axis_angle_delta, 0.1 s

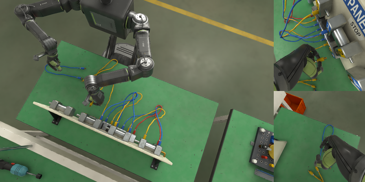R 483 -176 1000, 39 52 -76, 1 -83 -56, 15, tips 17 26 107, 17 68 107, 7 43 74, -10 40 66, -22 39 59. L 588 133 1036, 32 -53 -78, 0 -82 57, 1, tips 17 -35 106, 19 -57 107, 6 -45 62, -10 -41 56, -22 -42 51. Base. Camera 653 462 2110, -22 -9 -97, -39 92 0

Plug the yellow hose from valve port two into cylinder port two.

right position: 0.1 -0.1 0.0; gripper: 1.5; thumb: 0.0 -0.1 0.0; index: 0.0 0.1 0.0; middle: 0.0 0.0 0.0; ring: 0.0 0.0 0.0; little: 0.1 0.0 0.0
left position: 0.5 0.0 0.2; rotation: -0.75 0.60 0.29 0.5; gripper: 0.0; thumb: 0.3 -1.2 -0.6; index: 0.2 1.3 -0.7; middle: 0.0 -0.1 -0.2; ring: 0.0 -0.1 -0.2; little: 0.0 -0.1 -0.2
base: 0.0 0.0 0.0
